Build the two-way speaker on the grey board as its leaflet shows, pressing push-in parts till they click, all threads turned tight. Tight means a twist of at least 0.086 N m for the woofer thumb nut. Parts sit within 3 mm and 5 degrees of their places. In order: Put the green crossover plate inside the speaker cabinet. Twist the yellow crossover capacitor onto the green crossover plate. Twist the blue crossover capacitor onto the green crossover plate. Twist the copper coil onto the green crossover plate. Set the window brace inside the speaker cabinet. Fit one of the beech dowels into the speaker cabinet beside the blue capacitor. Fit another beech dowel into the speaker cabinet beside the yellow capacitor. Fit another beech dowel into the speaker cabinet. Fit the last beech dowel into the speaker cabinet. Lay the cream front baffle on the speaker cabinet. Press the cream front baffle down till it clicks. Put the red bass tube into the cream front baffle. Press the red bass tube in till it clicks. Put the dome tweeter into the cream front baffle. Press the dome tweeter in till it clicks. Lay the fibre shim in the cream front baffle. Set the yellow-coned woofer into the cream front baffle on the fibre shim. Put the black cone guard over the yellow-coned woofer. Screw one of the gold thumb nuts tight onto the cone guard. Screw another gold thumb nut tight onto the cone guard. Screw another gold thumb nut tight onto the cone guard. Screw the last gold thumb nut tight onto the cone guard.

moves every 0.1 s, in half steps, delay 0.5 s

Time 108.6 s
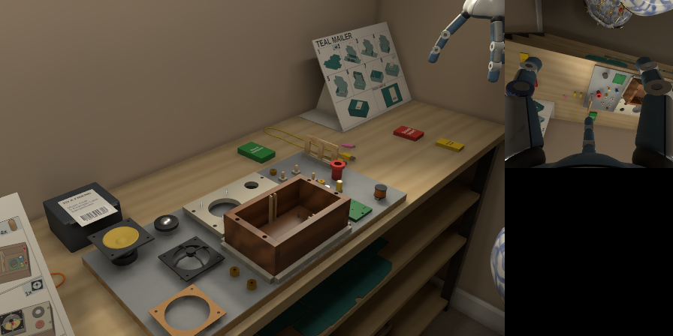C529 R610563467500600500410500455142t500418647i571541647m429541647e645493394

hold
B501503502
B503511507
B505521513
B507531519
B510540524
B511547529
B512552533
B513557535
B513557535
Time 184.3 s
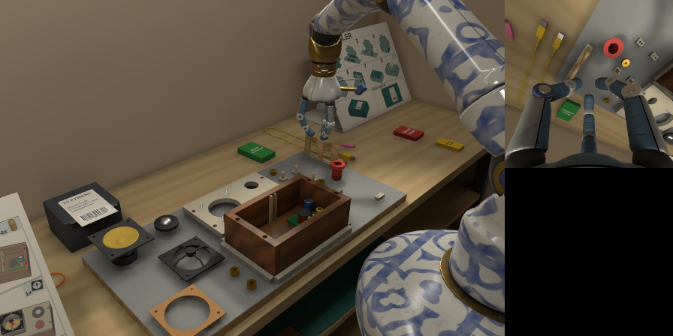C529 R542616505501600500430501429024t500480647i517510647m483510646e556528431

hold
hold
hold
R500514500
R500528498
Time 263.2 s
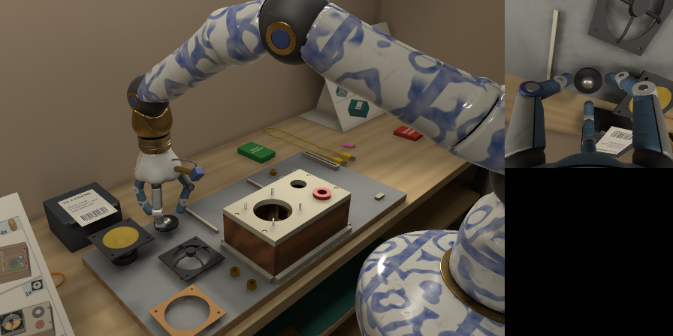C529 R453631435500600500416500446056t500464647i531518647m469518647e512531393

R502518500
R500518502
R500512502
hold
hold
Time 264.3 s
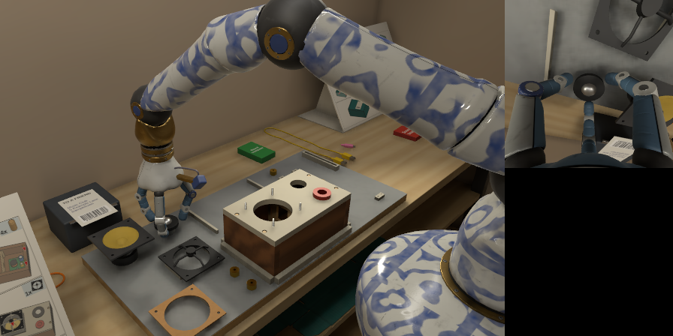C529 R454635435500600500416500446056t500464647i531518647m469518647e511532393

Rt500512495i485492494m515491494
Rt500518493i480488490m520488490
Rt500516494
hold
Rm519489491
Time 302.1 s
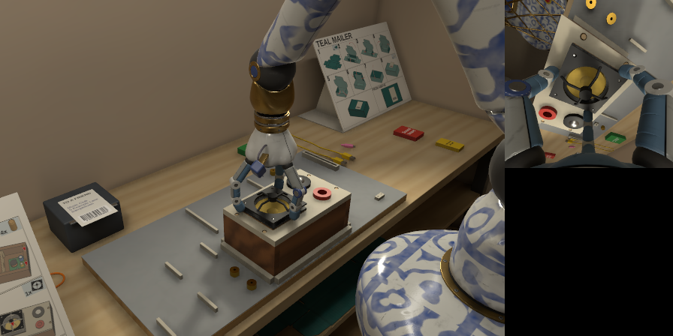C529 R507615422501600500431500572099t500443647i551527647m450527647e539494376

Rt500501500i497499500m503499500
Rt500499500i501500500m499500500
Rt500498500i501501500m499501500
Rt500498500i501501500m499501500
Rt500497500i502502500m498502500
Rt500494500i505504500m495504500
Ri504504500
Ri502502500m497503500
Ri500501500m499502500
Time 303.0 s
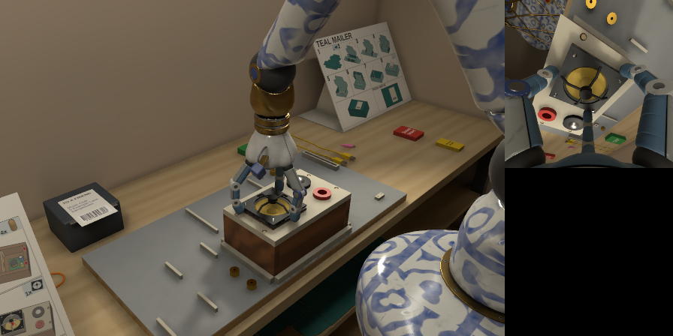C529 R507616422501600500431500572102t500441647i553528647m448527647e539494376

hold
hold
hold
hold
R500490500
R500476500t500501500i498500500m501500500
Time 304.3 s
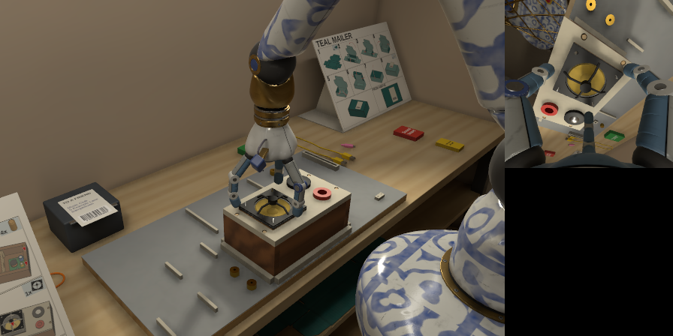C529 R506611422500600500430500571111t500437647i555532647m445532647e542492375

R483504480498484500500t500503500i496497500m504498500
R485504481498486500500t500503500i496498500m504498500
R485502481500486500500t500506500i496498500m504498500
R483502480500486500500t500503500i496498500m504498500
R483502480500486500500t500505500i496497500m504497500
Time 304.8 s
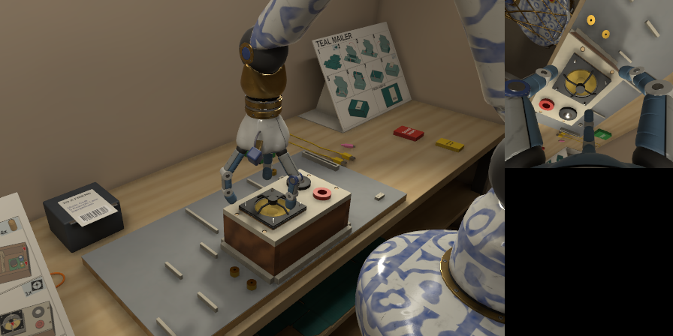C529 R502606416500600501421500561100t500441647i549528647m450529647e544490371

R485502481500486500500t500507500i496497500m504497500
R485504481500486502500t500505500i496497500m504497500
R485506481500486502500t500505500i495498500m504498500
R486506483500488500500t500505500i495498500m504498500
R488506484500490500500t500505500i496498500m504498500
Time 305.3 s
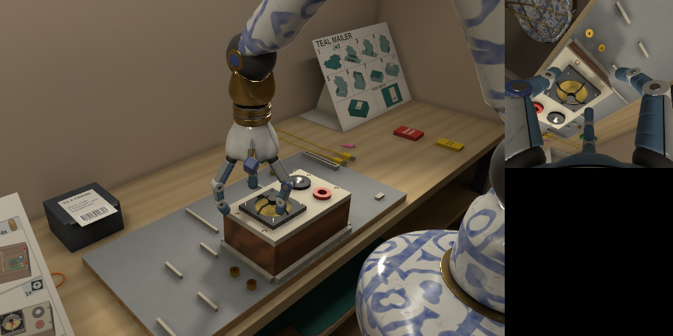C529 R497607411500600500413500550088t500447647i544525647m456526647e542491370

R490510486498490500500t500505500i496497500m504498500
R491512488498490500500t500505500i496497500m504498500
R491514490500492500500t500505500i496498500m505497500
R492516492500494500500t500505500i495498500m505497500
R494518491500494500500t500505500i495498500m505497500
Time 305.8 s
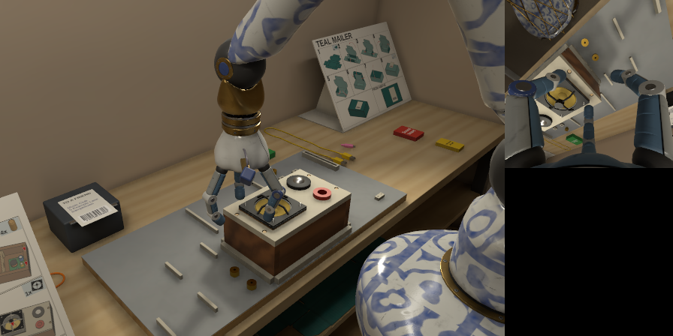C529 R493609406500600501408500539074t500454647i538522647m461523647e541491369

R497518495t500505500i496497500m505497500
R497520497500498500500t500506500i496497500m505497500
R498522499t500505500i496497500m505497500
R500524498t500505500i496498500m505497500
R500526498t500505500i496498500m505497500
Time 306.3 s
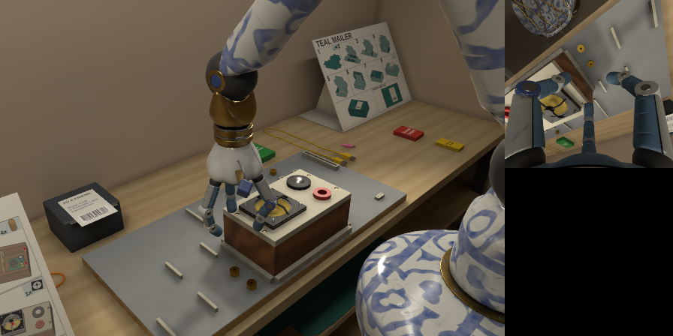C529 R490613403500600500405500531059t500463647i532519647m467519647e538493370

R500526500t500505500i496498500m505497500
R500526502t500505500i496498500m505497500e484512500
R502524500t500505500i496498500m505497500
R502522500t500504500i496497500
R500518500t500504500i496497500m503498500
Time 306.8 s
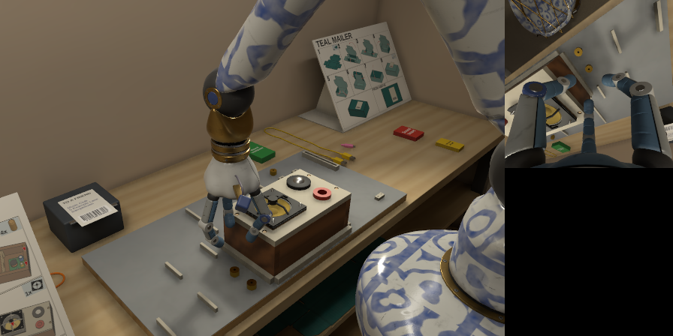C529 R490619402500600500404500530043t500471647i526515647m474515647e534496371

R500512500t500502499i498499499m503498499
R500508500t500505498i494497497m507496497
Rt500501500i498499500m501500500
Rt500499501
Rt500498501
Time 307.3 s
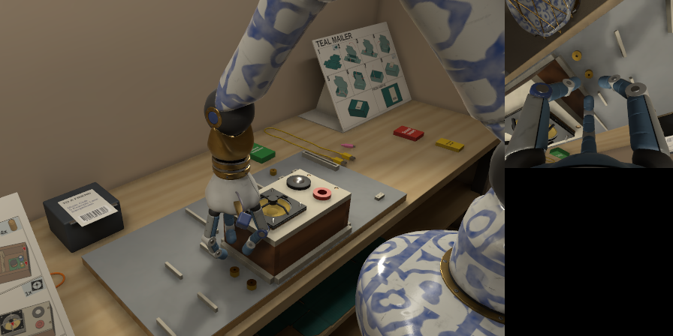C529 R490626402500600500404500530029t500478647i521512647m481511647e530499372

hold
R500502500m499500500
R500514500
R500528500
R500538500
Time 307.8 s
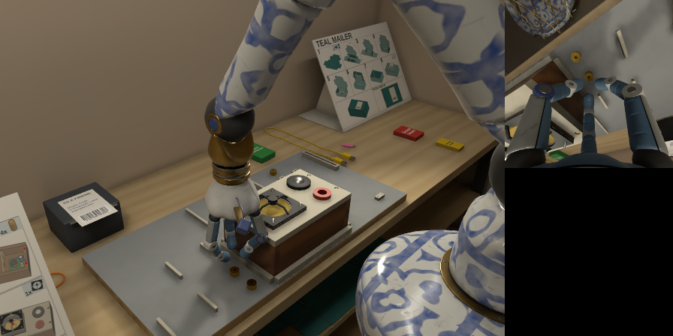C529 R490627402500600500404500530023t500480647i517510646m484510646e529500372

R500540502500498502500
R500532502
R502522500
R500512500
hold
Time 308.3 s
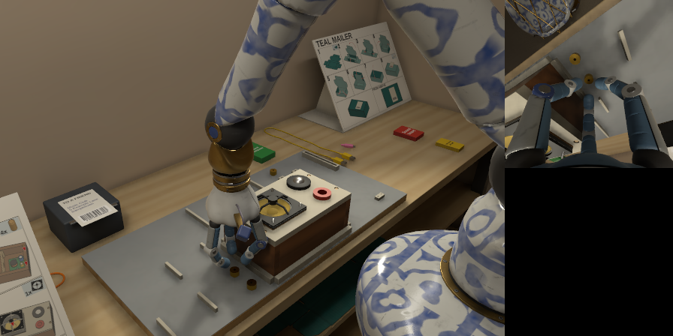C529 R490633402500600500404500530024t500480647i517510646m483510647e526503374

hold
Rt500503500i498499500m502499500
Rt500505500i496498500m504498500
hold
Rt500505500i496498500m504498500
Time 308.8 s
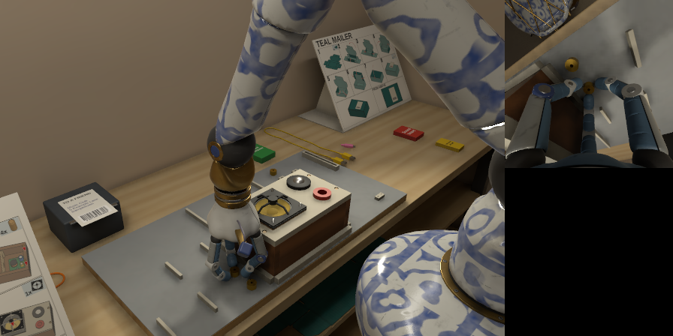C529 R490638402499600500404499529024t500480647i517510646m483510647e523506376

Rt500505500i496497500m504497500
Rt500501500i499499500m501500500
Rt500503498i495497497m505497497
Rt500507496i490494494m510494494
Rt500510494i487493492m513492492
Ri488493493m512493493
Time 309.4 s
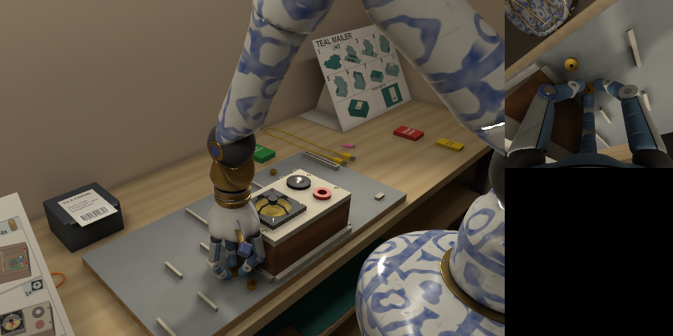C529 R490638402499600500404499529015t500485647i514508647m486508647e523506376

hold
Rt500509496
hold
hold
R500486500
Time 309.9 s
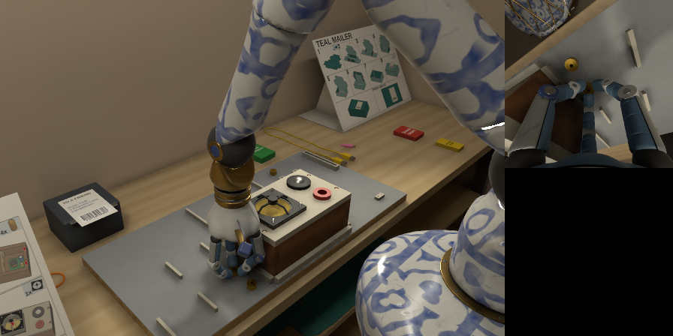C529 R490638402499600500404499529012t500486646i512507646m488507646e523506376

R500470500
R502442500
R502416500500496500500
R506408501500476498500
R512416505500450498500
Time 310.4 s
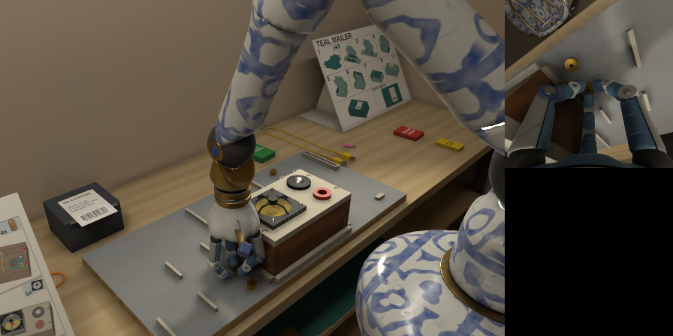C529 R489637402499600500404499529012t500486646i512507646m488507646e524505375

R516442508500426500500
R523466509500410500500
R525482508500404498500e526488514
R523490509500404498500
R523494509500402500500
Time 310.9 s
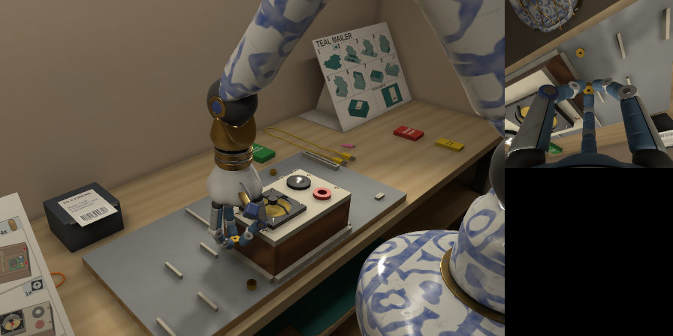C529 R491617402499600500401499510012t500486646i512507646m488507646e537494372

R525494510500402500500
R525494510500402500500
R525496508500402500500
R523498509500404500500
R523496509500406500500
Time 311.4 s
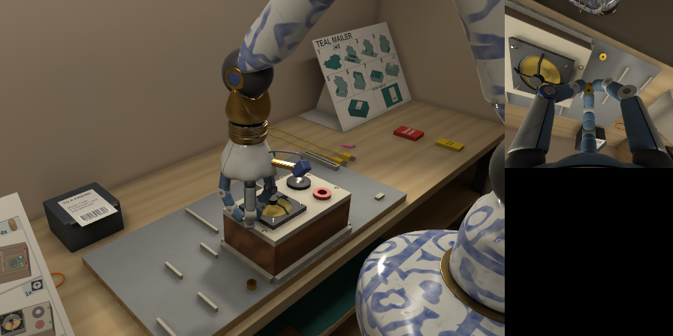C529 R498611405499600500430499428012t500486646i512507646m488507646e546490376

R520498507500418500500
R518498506500430500500
R513498503500448500500
R509498502500466500500
R504498501500484500500
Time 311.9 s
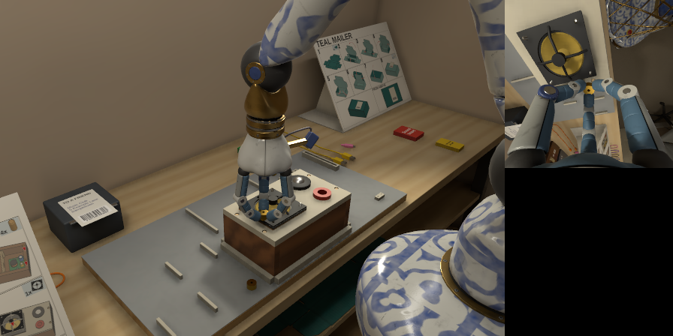C529 R504610407500600500506500400012t500486646i512507646m488507646e552488380

hold
R500500500
hold
hold
R500502502
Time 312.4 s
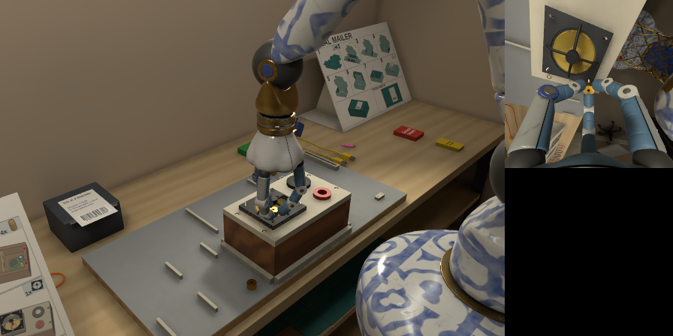C529 R507610408500600500555500416012t500486646i512507646m488507646e556487382

R500506502e493502498
R500508502
R500506500
R500506500500500502500
R502506500
R500506500i490493494m511492493
R500506500
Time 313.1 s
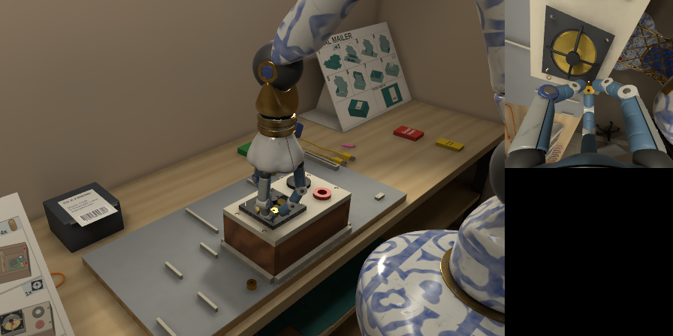C529 R507611409500600500555500416012t500486646i512507646m488507646e555488382

hold
hold
hold
hold
hold
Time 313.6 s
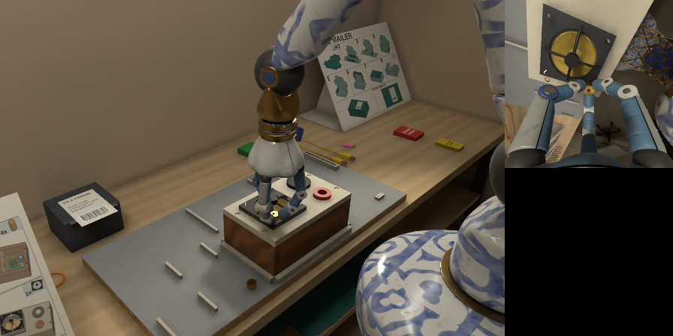C529 R507613408499600500555500416012t500486646i512507646m488507646e554488383

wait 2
R500500500500530500500
R500500500498564499500t500510495i488494494m512492493
R500500502498584499500
R500500502500596500500
R500500500500602500500
R500500500500604500500i488493493
R500500502498604499500
R500500502498604499500
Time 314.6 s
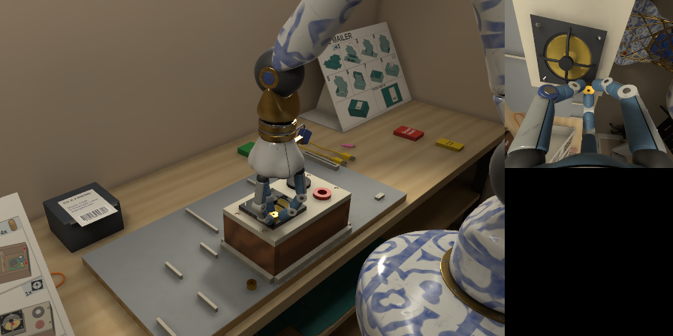C529 R507613408499600499533500406012t500486646i512507646m488507646e554488382

R500500502500604500500
R500500502500604500500
R500500502498604500500
R500500502498602500500e485502479
R500500502500604498500
